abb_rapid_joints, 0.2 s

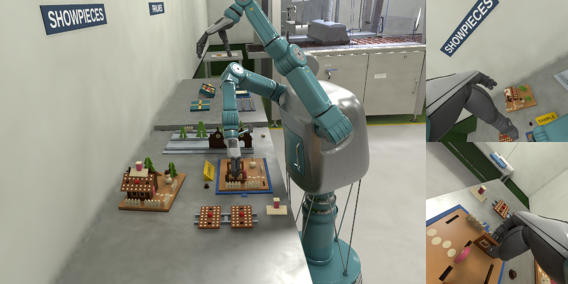R joints 133 0 -122 95 120 -22 2, 458 126 66, 0 1 -100, 24 97 1, 15, tips 15 32 124, 21 62 125, 4 62 125. L joints 160 -20 -49 6 56 -109 26, 496 9 525, 6 0 -100, -100 0 -6, 96, tips 15 12 123, 21 -106 124, 4 -106 125. Torso joints 204. Base. Camera 747 1290 711, -16 -91 -39, -98 20 -6
T_ROB_R: MoveAbsJ [132.8,0.3,-122.3,95.3,120.3,-22.1,2.1], vmax, fine, tool0;
T_ROB_R: g_MoveTo 15.2;
T_ROB_R: Set_thumb [14.9,31.9,124.4];
T_ROB_R: Set_index [21.2,62.3,125.5];
T_ROB_R: Set_middle [4.5,62.0,125.3];
T_ROB_L: MoveAbsJ [159.6,-19.6,-48.7,6.1,55.7,-108.8,25.5], vmax, fine, tool0;
T_ROB_L: g_MoveTo 96.0;
T_ROB_L: Set_thumb [15.2,12.0,123.1];
T_ROB_L: Set_index [21.2,-105.7,124.2];
T_ROB_L: Set_middle [4.1,-106.2,125.3];
Set_torso [203.6];
Set_base [0.0,0.0,0.0];

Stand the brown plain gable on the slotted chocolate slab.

T_ROB_R: MoveAbsJ [134.5,1.1,-121.5,95.6,123.0,-23.3,0.4], vmax, fine, tool0;
T_ROB_R: g_MoveTo 15.7;
T_ROB_R: Set_thumb [15.0,31.6,124.4];
T_ROB_R: Set_index [21.2,61.9,125.5];
T_ROB_R: Set_middle [4.5,62.2,125.3];
T_ROB_L: MoveAbsJ [159.2,-19.2,-48.6,7.4,55.7,-109.2,26.1], vmax, fine, tool0;
Set_base [-0.1,-0.2,0.0];
